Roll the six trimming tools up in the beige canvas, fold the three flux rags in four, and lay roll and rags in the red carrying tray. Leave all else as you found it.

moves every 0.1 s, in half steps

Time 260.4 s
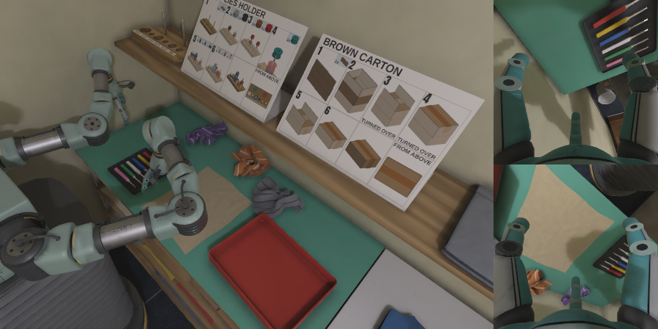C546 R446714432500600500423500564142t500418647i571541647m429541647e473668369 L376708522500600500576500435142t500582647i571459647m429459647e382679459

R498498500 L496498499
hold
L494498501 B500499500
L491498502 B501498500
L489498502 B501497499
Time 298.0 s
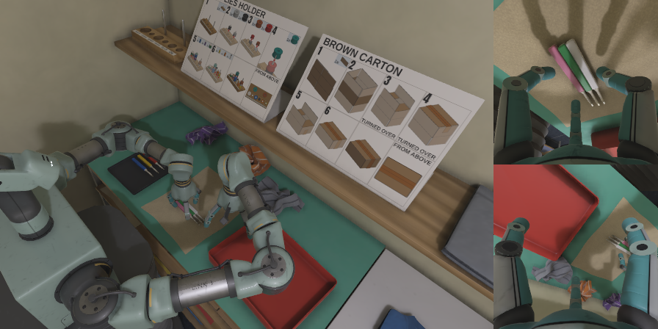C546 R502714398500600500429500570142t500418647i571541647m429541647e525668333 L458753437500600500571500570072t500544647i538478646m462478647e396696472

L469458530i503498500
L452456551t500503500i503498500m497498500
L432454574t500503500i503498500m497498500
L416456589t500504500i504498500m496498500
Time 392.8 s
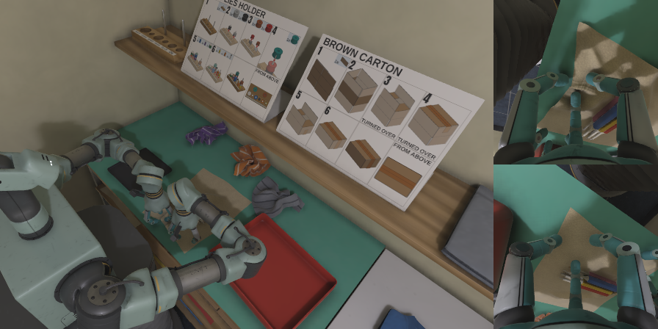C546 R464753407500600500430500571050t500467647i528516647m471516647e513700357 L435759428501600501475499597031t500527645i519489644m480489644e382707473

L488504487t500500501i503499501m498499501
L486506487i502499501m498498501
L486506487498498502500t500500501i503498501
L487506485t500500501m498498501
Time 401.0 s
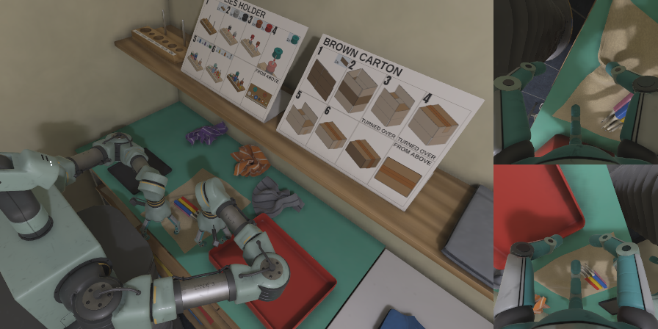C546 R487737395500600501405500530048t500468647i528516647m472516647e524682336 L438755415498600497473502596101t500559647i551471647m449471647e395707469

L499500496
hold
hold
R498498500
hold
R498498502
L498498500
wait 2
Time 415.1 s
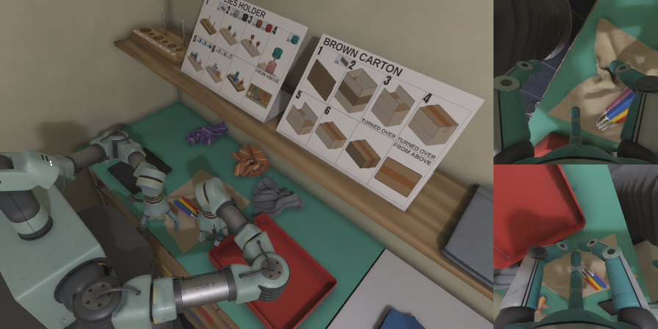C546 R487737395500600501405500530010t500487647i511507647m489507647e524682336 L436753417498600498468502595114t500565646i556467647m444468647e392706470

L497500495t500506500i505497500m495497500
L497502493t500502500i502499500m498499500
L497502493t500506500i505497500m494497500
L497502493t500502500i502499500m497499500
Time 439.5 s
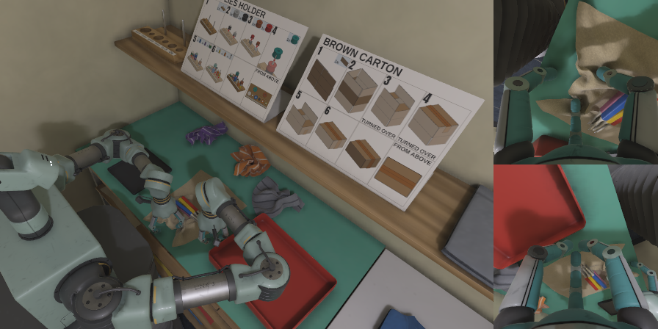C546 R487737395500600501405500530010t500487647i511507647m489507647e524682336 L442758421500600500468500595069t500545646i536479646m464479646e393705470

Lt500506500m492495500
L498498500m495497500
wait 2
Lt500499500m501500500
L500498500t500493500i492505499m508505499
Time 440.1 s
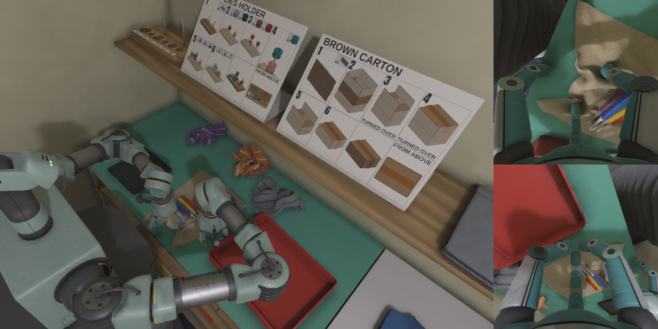C546 R487737395500600501405500530010t500487647i511507647m489507647e524682336 L442758421500600500468500595086t500551646i544474647m456475647e393705470

Lt500487499i484509498m516509498
Lt500483498i479512496m520512496
Li486508497m514508497
Lt500495499i495503499m505503499
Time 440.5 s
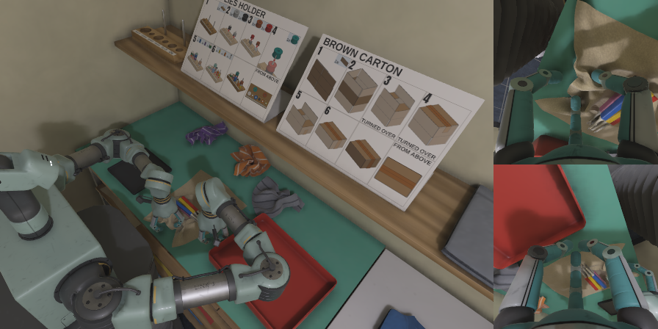C546 R487737395500600501405500530010t500487647i511507647m489507647e524682336 L442758421500600500468500595045t500534645i525485644m475485644e393705470

Lt500504501i506497502m495497502
L500498502t500511502i513492503m487492503
Lt500512502i514492503m486492503
Li510494501
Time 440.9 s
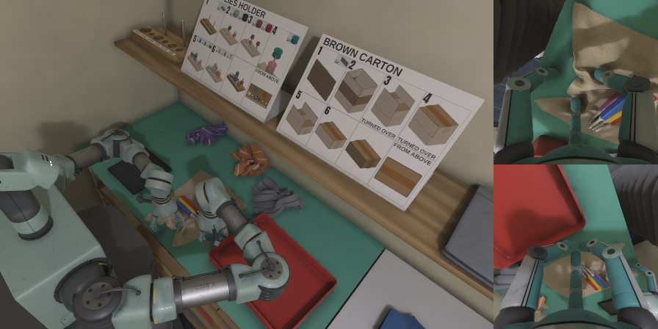C546 R487737395500600501405500530010t500487647i511507647m489507647e524682336 L443758422500600500468500595066t500543646i535480646m465480646e393705470

hold
hold
hold
Lt500497500i496502500m504502499
Lt500491499i489506499m511506498
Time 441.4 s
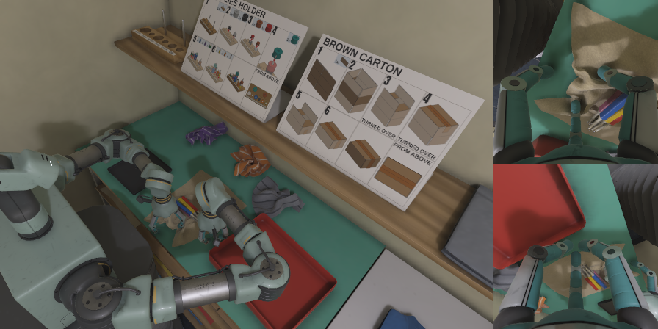C546 R487737395500600501405500530010t500487647i511507647m489507647e524682336 L443758422500600500468500595074t500546647i539477646m462478647e393705471

Lt500486497i483510496m518510495
Lt500487497i485509496m515509496
Lt500493499i492505498m508505498
L500498500t500502501i503499501m497498502
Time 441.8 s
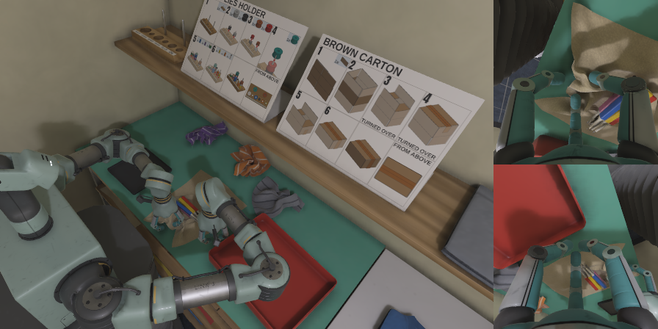C546 R487737395500600501405500530010t500487647i511507647m489507647e524682336 L443758422500600500468500595039t500531644i523487643m478487643e393705471

Lt500509502i511494503m488493503
Lt500510502i512493503m487492503
Lt500506501
hold
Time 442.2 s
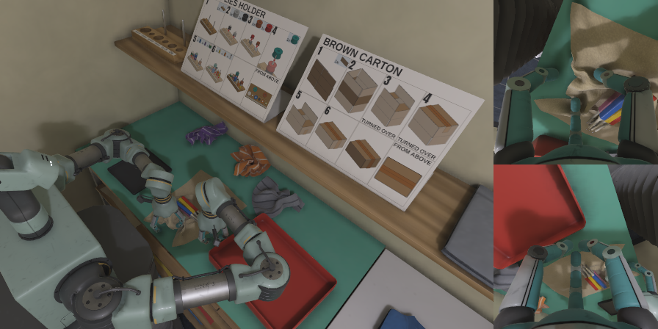C546 R487737395500600501405500530010t500487647i511507647m489507647e524682336 L443758422500600500468500595063t500540646i534480646m467480646e393705470

hold
hold
Lt500497500i496502500m504503500
L500496502t500490498i487507497m513508497
Lt500483496i479512493m521513493
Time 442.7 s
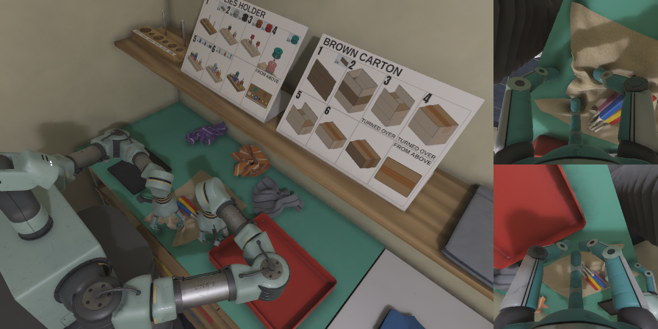C546 R487737395500600501405500530010t500487647i511507647m489507647e524682336 L443758422500600500468500595056t500537646i531482646m470482646e393705471

Lt500502501i503499501m497498501
L498498500m490494503
Lt500507502i510494503m490494503
Li503498501m497498501
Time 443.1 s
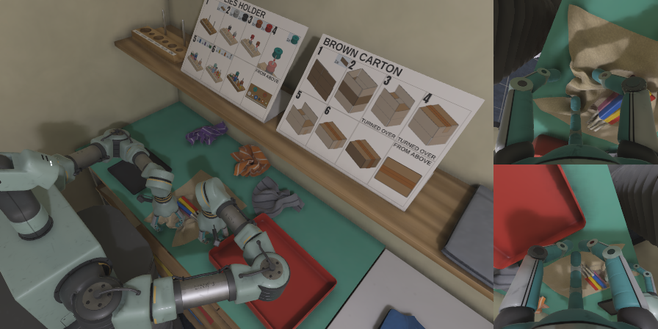C546 R487737395500600501405500530010t500487647i511507647m489507647e524682336 L443758422500600500468500595056t500537647i531482646m469482646e393704471

L500498500t500496500i498501500m501501500
Lt500494498i492504498m507504498
Lt500498500i498501500m501501500
L500498500t500495499i494503499m505503499
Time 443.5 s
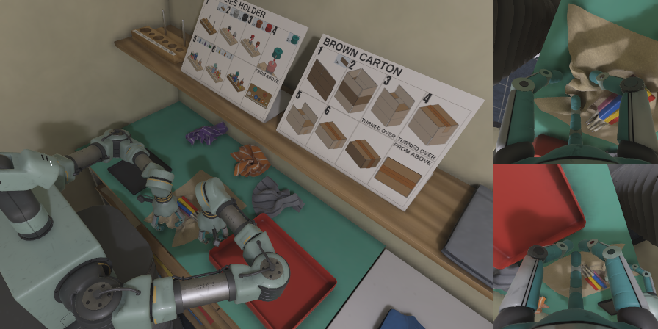C546 R487737395500600501405500530010t500487647i511507647m489507647e524682336 L443758422500600500468500595047t500533646i527484646m473484645e393704471

Lt500490497i488507496m511507496
Lt500482494i479512491m521512491
L500498502t500479492i475514487m525515487
Lt500485495i483510492m517510492
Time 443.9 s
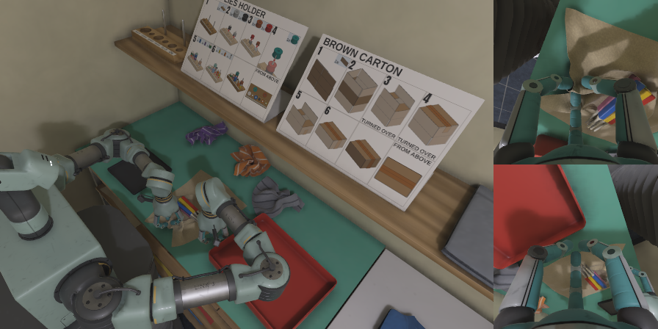C546 R487737395500600501405500530010t500487647i511507647m489507647e524682336 L443758422500600500468500595015t500519642i512493640m487493640e393704471

Lt500495500i495503500m505503500
L500498502t500500502i500499503m500499503
Lt500500502i501498503m499498503
Lt500499502i500499503m500499503
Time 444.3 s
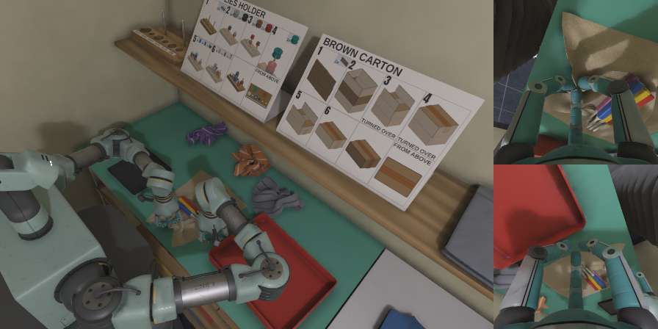C546 R487737395500600501405500530010t500487647i511507647m489507647e524682336 L444758423500600500468500595005t500513642i508496641m492496641e393704471

L500496500t500499502i501499503m499499503
Lt500500502m499499503
Li501499502m499499502
Lt500501501i502499502m499499502
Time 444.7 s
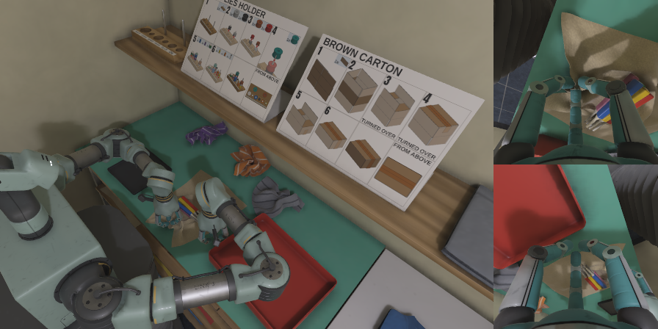C546 R487737395500600501405500530010t500487647i511507647m489507647e524682336 L444758423500600500468500595007t500513645i509495644m490494644e393704471

Lm499499501
Lm499499501
hold
Lt500495498i494503497m506504497
Lt500484492i481511487m519511487
Lt500475484i470517474m530518474
Lt500472480i468519468m532519468
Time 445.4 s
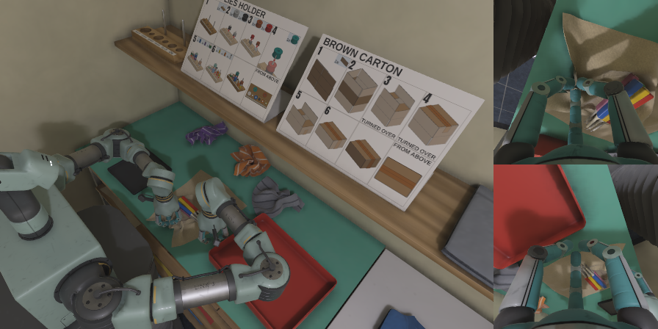C546 R487737395500600501405500530010t500487647i511507647m489507647e524682336 L444758423500600500468500595001t500509644i507495644m493496644e393704471

hold
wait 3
L498496500
L498492500
L500486500
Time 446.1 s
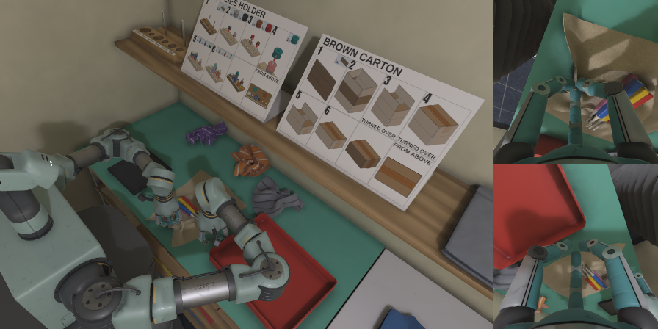C546 R487737395500600501405500530010t500487647i511507647m489507647e524682336 L444757423500600500468500595001t500509644i507495643m493495643e393704471

L500482500
L500480500
L500480502
L500480502
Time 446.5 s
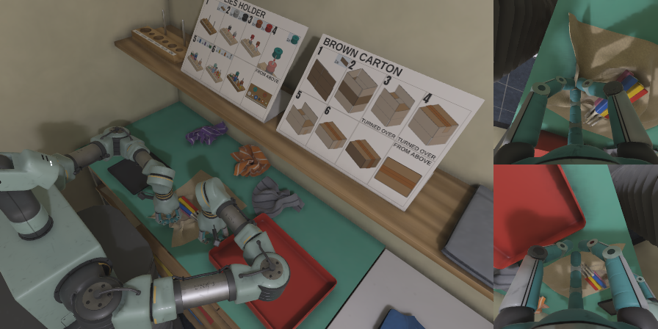C546 R487737395500600501405500530010t500487647i511507647m489507647e524682336 L444755423500600500468500595001t500509644i507495643m493495643e393702471

L500480502
L500478502
L502478500
L502478500
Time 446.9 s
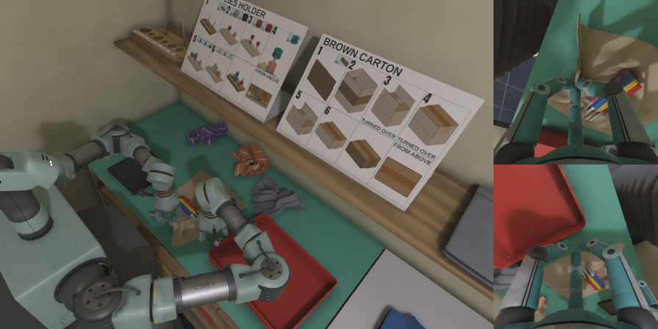C546 R487737395500600501405500530010t500487647i511507647m489507647e524682336 L444752424500600500468500595001t500509644i507495643m493495643e394700472

L500480500
L500482502
L500486502
hold
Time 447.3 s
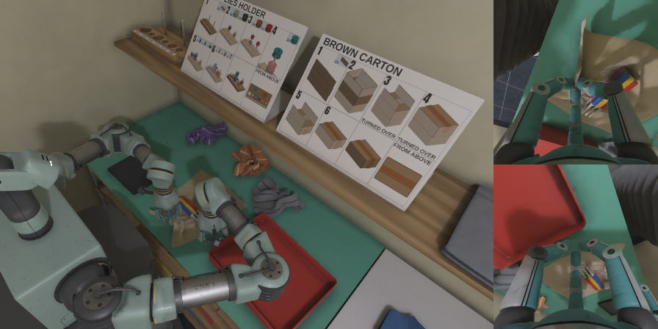C546 R487737395500600501405500530010t500487647i511507647m489507647e524682336 L445749424500600500468500595001t500509644i507495643m493495643e394698472

L498494500
hold
hold
hold
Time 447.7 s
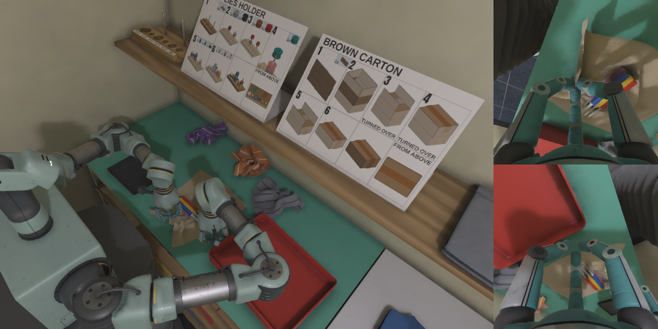C546 R487737395500600501405500530010t500487647i511507647m489507647e524682336 L445749424500600500468500595001t500509644i507495643m493495643e394698472

L500494502500504500500
L503488505498506502500
L504482511495512503500
L507478516493516505500
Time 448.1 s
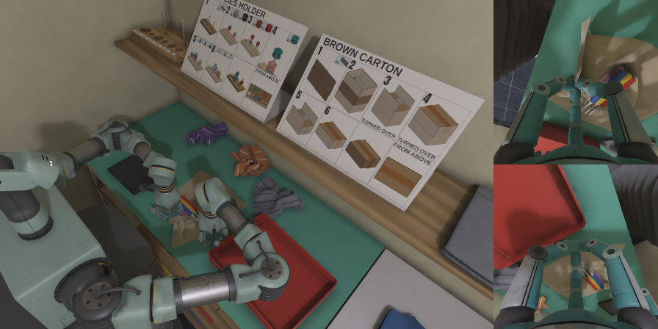C546 R487737395500600501405500530010t500487647i511507647m489507647e524682336 L445747425499600498472501596001t500509644i507495643m493495643e394697472

L508478520493518505500
L508478522491520504500
L507480524491520504500
L509482524491520506500
